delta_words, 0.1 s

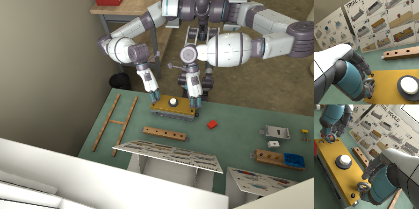R -106 791 609, 0 100 0, 26 0 -96, 28, tips 21 34 153, 34 82 155, 9 82 155. L 97 791 554, 0 100 0, -26 0 97, 28, tips 21 -34 153, 33 -82 155, 9 -82 154. Base. Camera 925, -9 82 57, 99 11 0

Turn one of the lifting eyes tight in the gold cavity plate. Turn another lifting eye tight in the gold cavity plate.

R right 0 ccw 1 close 4t500503500i500496500m500497500 L tipaway 0 close 3t500498500i500503500m500502500 B500500500
